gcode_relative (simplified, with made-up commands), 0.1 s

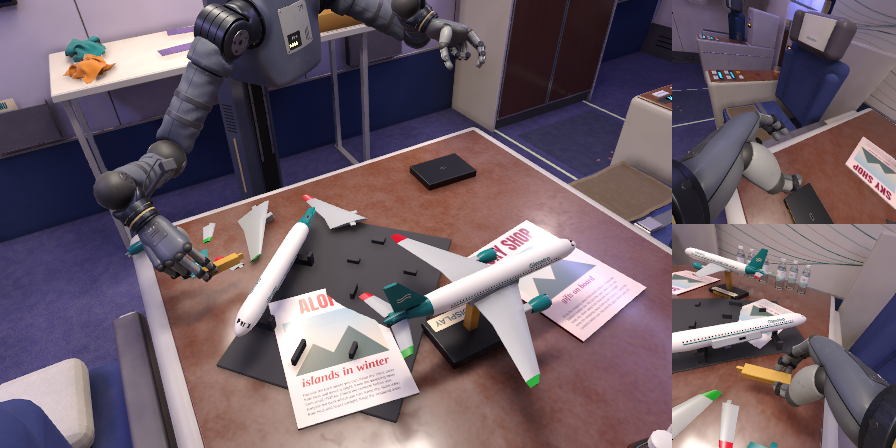R 315 -647 796, 33 32 -89, 86 -48 14, 12, tips 15 33 124, 24 59 126, 7 61 125, -10 43 56, -22 42 51. L 555 92 970, 52 -57 -64, -74 -67 0, 64, tips 15 -7 124, 24 -87 126, 6 -86 125, -10 -40 67, -22 -39 60. Base. Camera 922 -1096 1444, -43 65 -62, 86 51 -7

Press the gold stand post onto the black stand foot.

T1 G91 G1 X6.3 Y14.0 Z4.3 A-1.9 B-2.6 C3.0 S0.1
T2 G91 G1 X2.1 Y1.6 Z-9.0 A3.2 B-1.3 C-1.6 S62.0
T2 M100 (thumb) 0.0 2.3 0.0
T2 M100 (index) -0.2 -4.7 0.0
T2 M100 (middle) 1.0 -2.1 0.0
